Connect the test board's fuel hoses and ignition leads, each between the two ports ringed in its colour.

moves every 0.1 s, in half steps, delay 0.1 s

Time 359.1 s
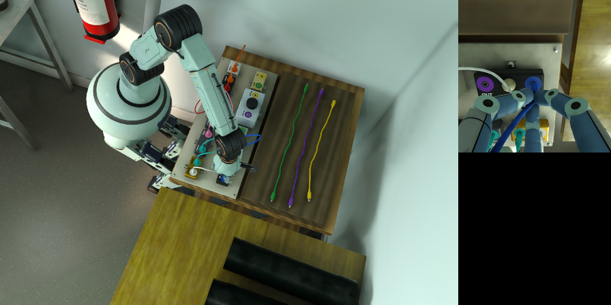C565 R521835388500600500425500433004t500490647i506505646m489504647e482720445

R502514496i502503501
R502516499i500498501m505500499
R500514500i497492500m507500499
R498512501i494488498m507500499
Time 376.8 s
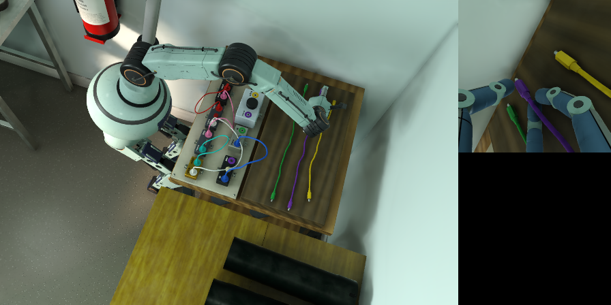C565 R614840473529556578480583448020t500465647i508505647m491505647e526759448

Rt500505500
R500498500t500505500
Rt500505500
Rt500505500
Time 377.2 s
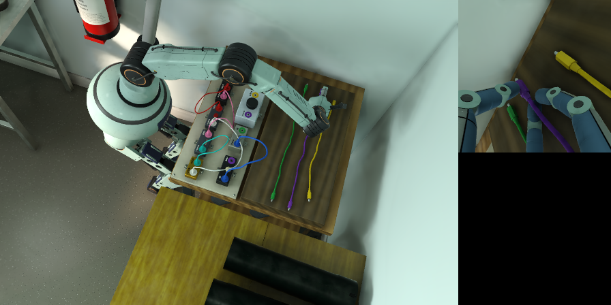C565 R614840473529556578480583448016t500472647i508505647m491505647e526759448

Rt500505500
Rt500505500
R500498500t500505500
R500492500t500505500
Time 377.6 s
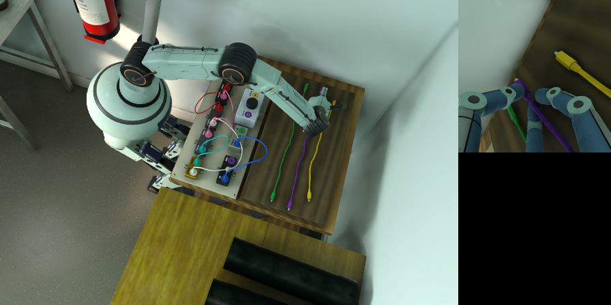C565 R614840473529556578480583448012t500478647i508505647m491505647e526759448

R500482500t500505500
R500472500t500505500
R500472500t500505500
Rt500505500
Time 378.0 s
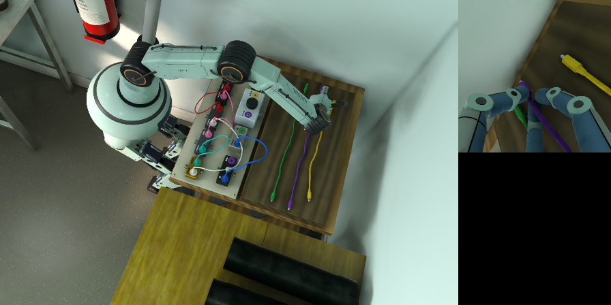C565 R614836473529556578480583448008t500484647i508505647m491505647e525757449

R500496500t500505500
Rt500504498i495497497m506496497
Rt500506496i491495495m509493495
Rt500504499i498499500m503497499
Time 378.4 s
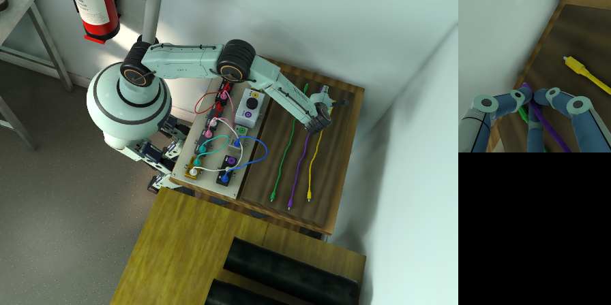C565 R614834473529556578480583448004t500488647i506504645m493506646e525756449

Rt500504500i501501501m500497500
Rm501495500
Rt500505500m501493500
Rt500507499m501492499
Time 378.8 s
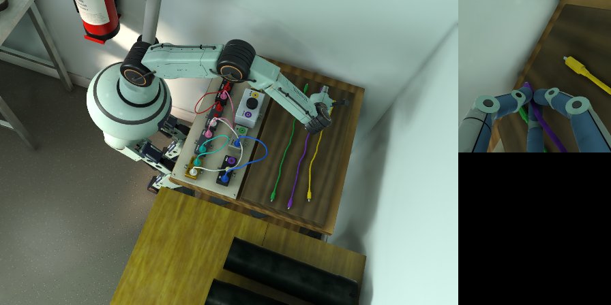C565 R614834473529556578480583448004t500488648i507504646m492506648e525756449

Rt500509496m502492497
Rt500508496m501493498
hold
hold
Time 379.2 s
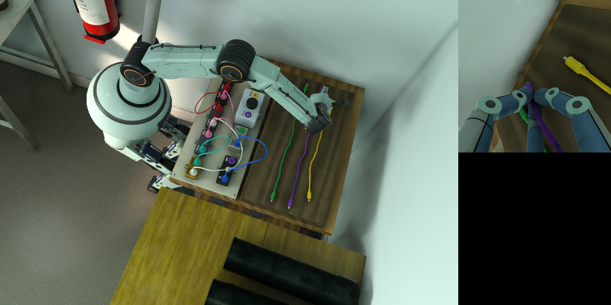C565 R614835473529556578480583448003t500489649i507504646m492506648e525756449

hold
R482474493486494498500t500502497m502498497
R462446488470490497500t500503495m502496496
R441420484458484496500t500505493m503495495
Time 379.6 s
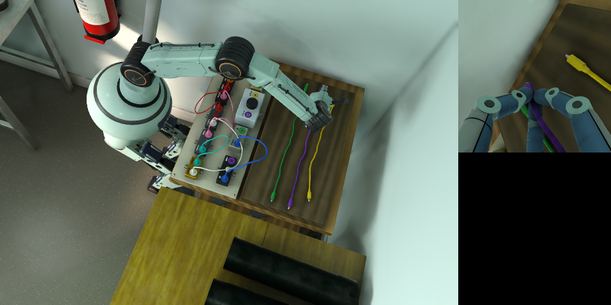C565 R612831471528561575482579442004t500488648i507504646m492506647e523754449

R430408479450478497500t500507494m504493495
R419408475444474499500t500509496m504492496
R409422475442470503500t500511498m504490497
R400444472444468504500
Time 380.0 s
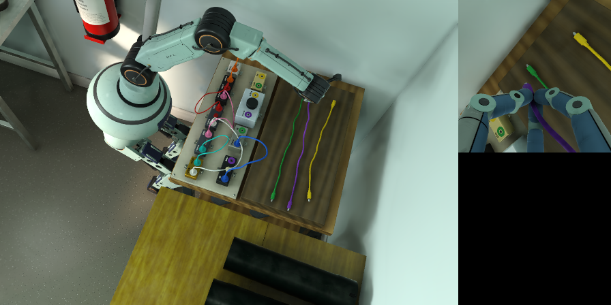C565 R596813466520584551496553415003t500489645i507504646m493506645e508733456

R392464468446468507500
R387482464448468511500
R383496462452470513500
R386512462461474511500
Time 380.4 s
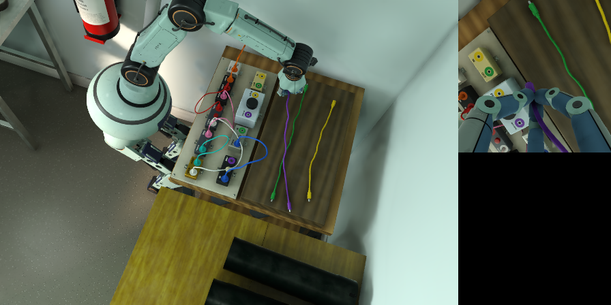C565 R572807457507598518517517403003t500490647i507504646m492507647e489718464

R390526464469480512500
R406540470482488509500
R431548476
R455550483497498502500
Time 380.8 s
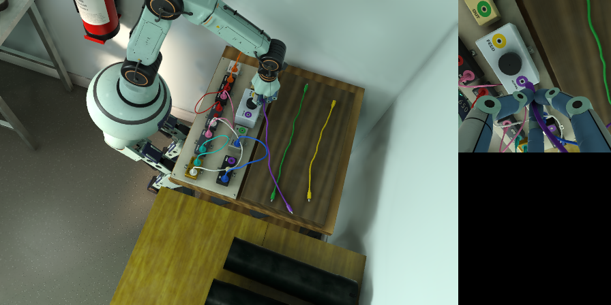C565 R550813450501600501528501404003t500490647i507504646m492507647e474712467

R477546492
R492538499
R497528500
R500516500
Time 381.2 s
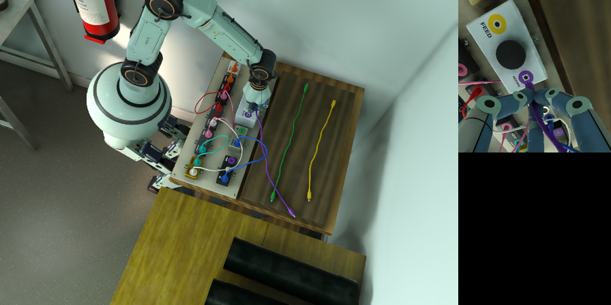C565 R545822448500600500529500404003t500490647i507504646m492507647e474712467

R500508500
hold
hold
hold
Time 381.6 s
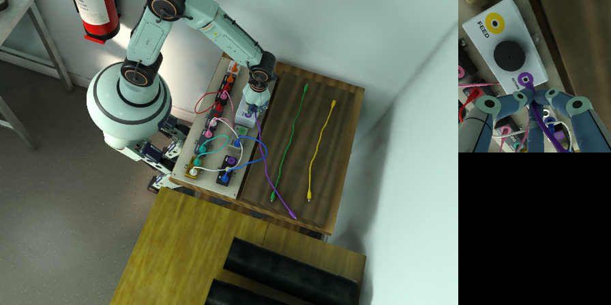C565 R545824448500600500529500404003t500490647i507504646m492507647e476712466

hold
hold
hold
hold
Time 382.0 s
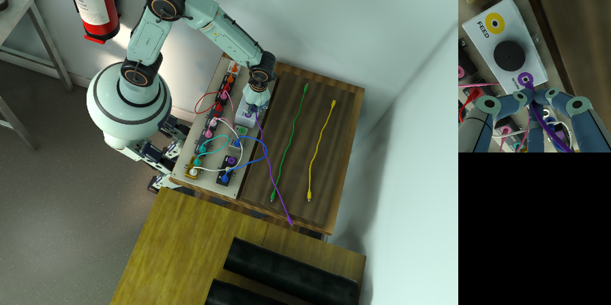C565 R545824448500600500529500404003t500490647i507504646m492507647e476712466

hold
hold
R498508501
R495516504
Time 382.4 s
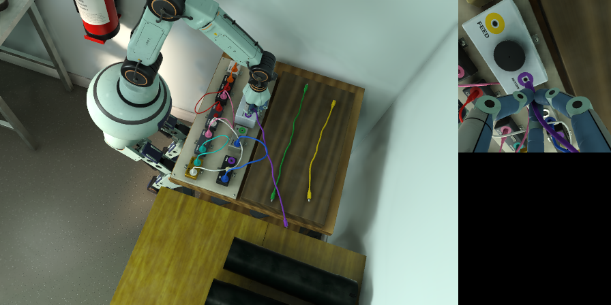C565 R545824448500600500529500404003t500490647i507504646m492507647e476712466

R494516502
R494512499
R495510496
R498510497
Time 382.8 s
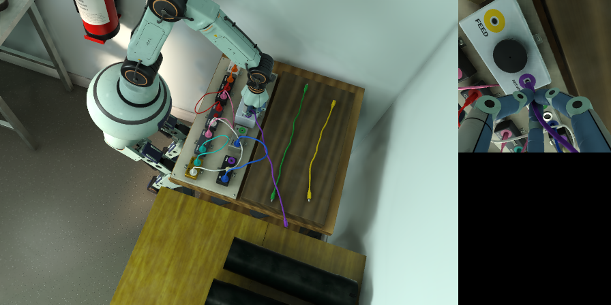C565 R544827448500600500529500404003t500490647i507504646m492507647e476712466

R500508500
R501506504
R499506508t500499500m501495500
R495506511m501493499
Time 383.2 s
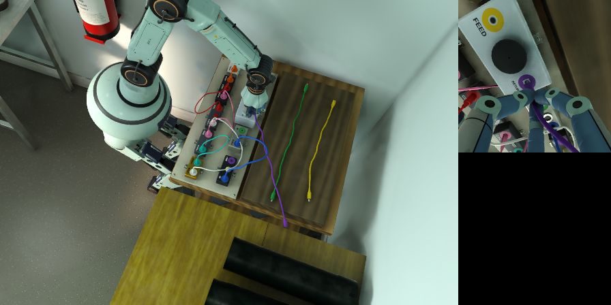C565 R544828448500600500529500404003t500491647i507504646m493507647e477713466

R493506510t500498500m502490499
R494506509m503487497
R498506507t500501500m504486496
Rt500504499m506488494
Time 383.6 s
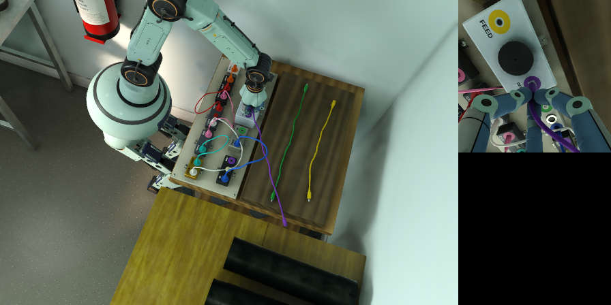C565 R543828450500600500529500404004t500487647i507504646m492503648e476712467

hold
hold
R500506500
hold
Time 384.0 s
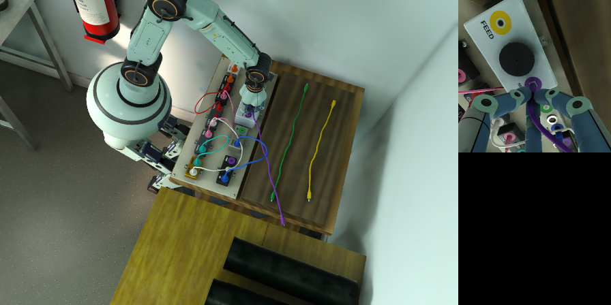C565 R543828450500600500529500404004t500487648i507504646m492503648e476712467

hold
R500510500
R499516498
R499518498
R500520500m502502499
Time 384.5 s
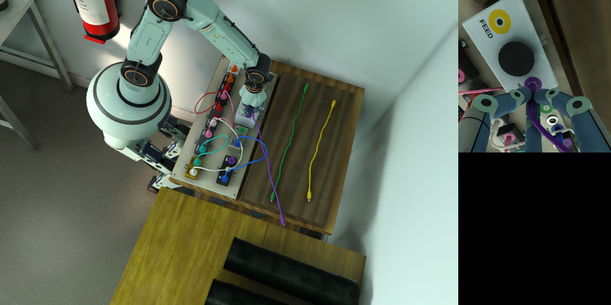C565 R543829450500600500529500404004t500487647i507504646m492503647e476712466

R498524501t500508498m503504499
R498526501t500510497m504504498
R498526501t500510497i499499500m504500499
R497526500i498497500m503494499
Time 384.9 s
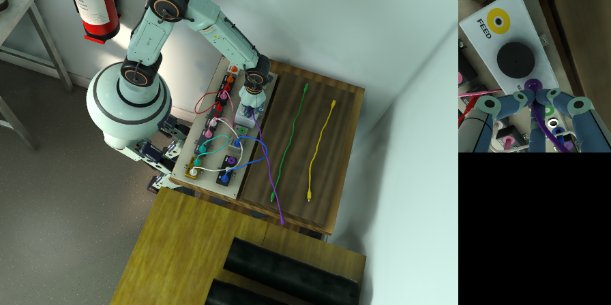C565 R543831450501600500529500404004t500492646i508506647m493509646e477713466

Rt500505499i497494500m503488499
hold
hold
R497524500
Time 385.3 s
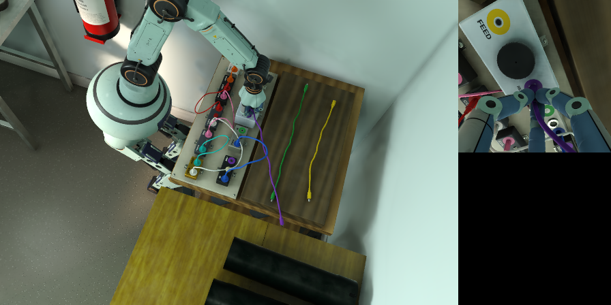C565 R543831450501600500529500404003t500491647i508505648m494508647e477713466

R499510498t500499499i498499498m499495499
R502498499t500499498i497498496m498492497
R502498499t500500497i497498495m498490496
R500498500t500503496i496498495m499489495
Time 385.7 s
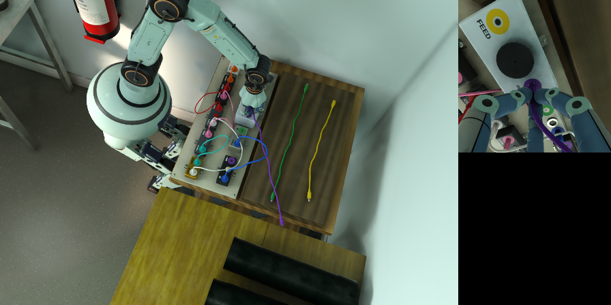C565 R543830450500600500529500404004t500487647i507504646m491505647e477713466

Rt500507496i497499498m502491496
Rt500510497i498499501m506495497
hold
hold
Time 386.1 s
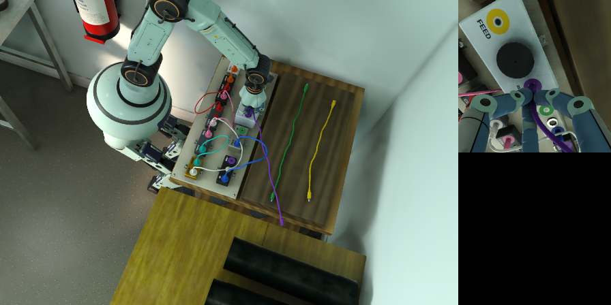C565 R543830450500600500529500404004t500489646i506505645m489499646e477713466

Rt500501500i500499501m504505501
Rt500497500i506502501m498505501
Rt500492500i511505500m493509500
Rt500491499i511505499m493510499
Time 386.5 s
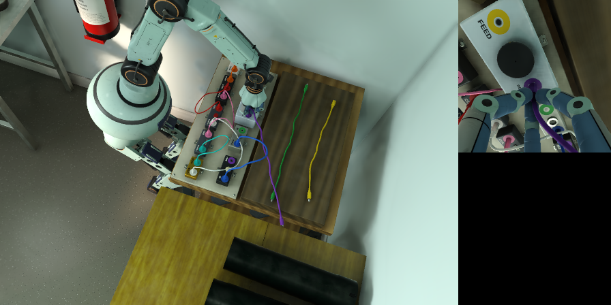C565 R543830450500600500529500404008t500487647i509506647m489503647e477713466

Rt500496500i505503500m496506500
Rm499501500
R501504502i499500500
R504506502i499499500m501499500
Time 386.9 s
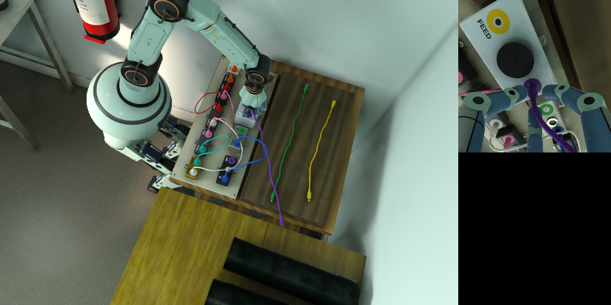C565 R543830450500600500529500404022t500481647i517510647m484510646e477713466

R512508499
R521506495
R525502494
R524502495
